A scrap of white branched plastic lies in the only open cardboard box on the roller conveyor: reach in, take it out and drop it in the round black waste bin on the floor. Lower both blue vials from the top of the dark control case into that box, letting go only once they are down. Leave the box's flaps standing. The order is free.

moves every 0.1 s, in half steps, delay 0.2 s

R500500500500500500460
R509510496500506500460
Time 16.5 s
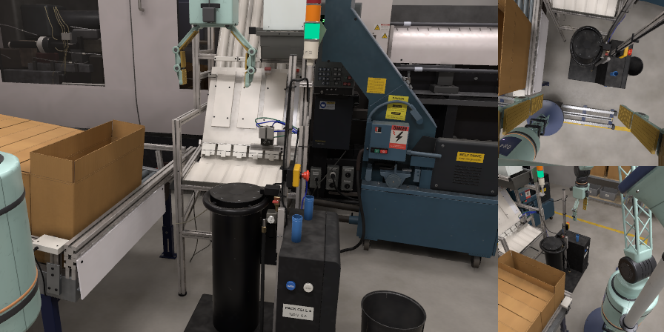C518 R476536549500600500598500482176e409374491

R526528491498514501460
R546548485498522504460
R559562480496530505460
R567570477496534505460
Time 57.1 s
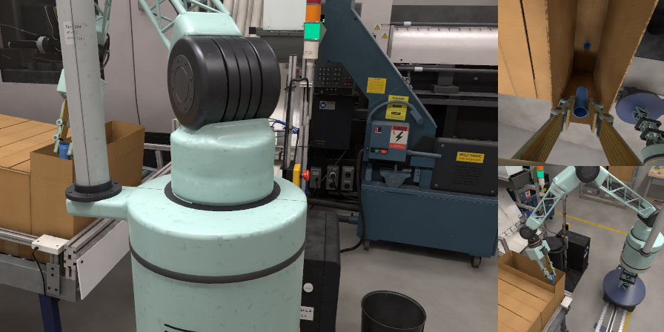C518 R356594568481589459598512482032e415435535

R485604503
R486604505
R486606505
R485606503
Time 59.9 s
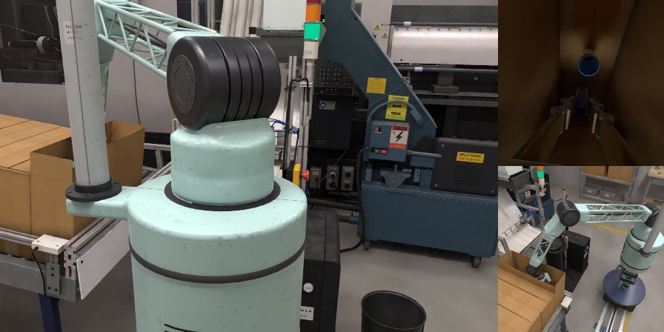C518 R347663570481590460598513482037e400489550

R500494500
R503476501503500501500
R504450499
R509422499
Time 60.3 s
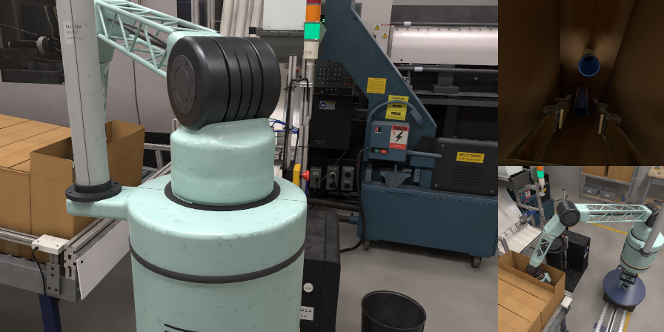C518 R347662570481590460598513482052e400487549

R513404498499500498500
R515394497
R512394496
R512394496
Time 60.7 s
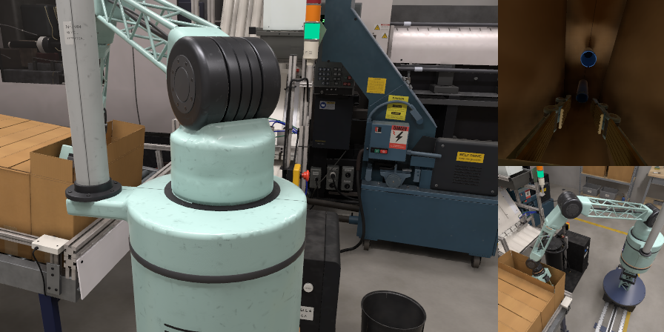C518 R349645570480590462597514482052e404468546

R512392496
R512394496
R512392496
R514392495
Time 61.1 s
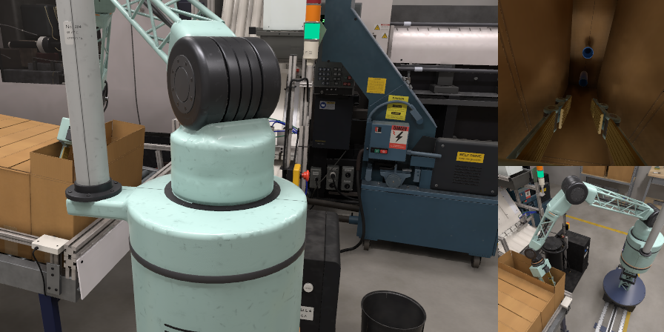C518 R352622569480591463597514481052e409449540

R512394496
R512394496
R515394497
R513394498
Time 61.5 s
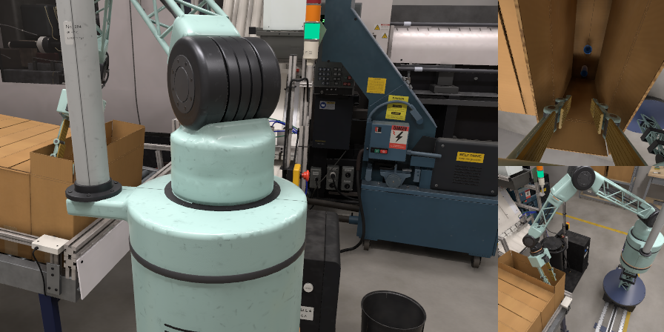C518 R355599569480591463597514482052e415432533

R512394496
R512396496
R513404498
R509426499
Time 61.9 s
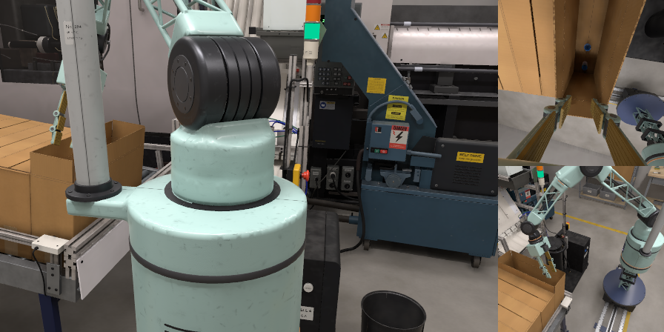C518 R358576568480591463597514482052e422418525

R504450499
R502478499
R500494500
hold
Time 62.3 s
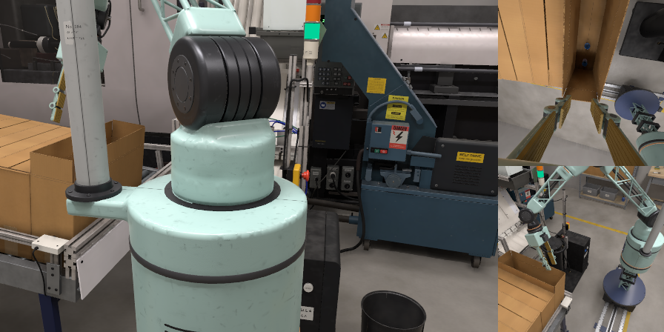C518 R360561568481590462597513482052e425412521

hold
hold
hold
hold
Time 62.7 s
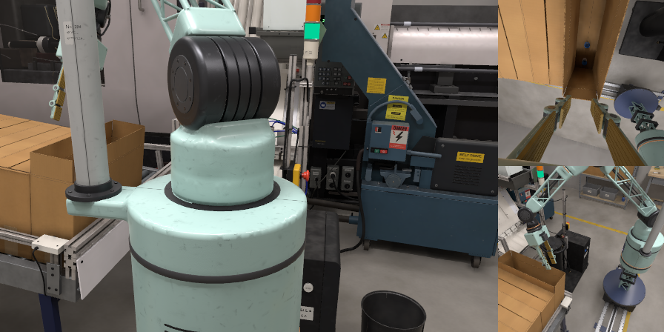C518 R360561568481590461598513482052e425412522

R502500499
hold
hold
hold
hold
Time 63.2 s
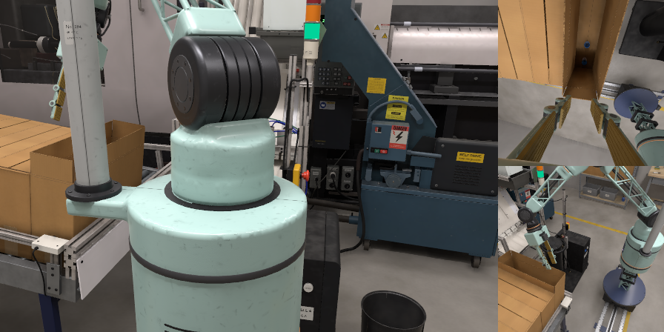C518 R360561567481590461598513482052e425412522

hold
hold
hold
hold
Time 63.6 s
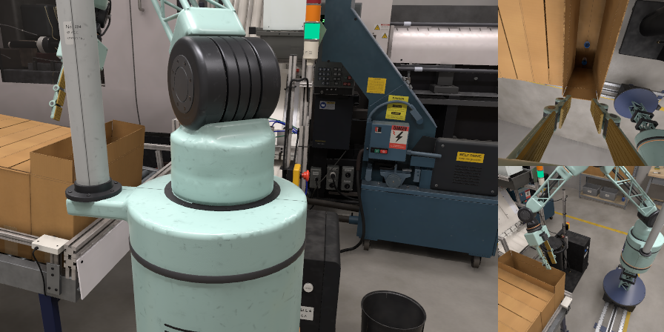C518 R360561567481590461598513482052e425412522

hold
hold
hold
hold
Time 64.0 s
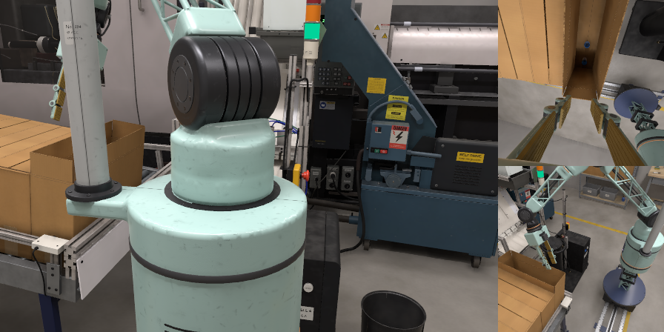C518 R360561567481590461598513482052e425412522

done
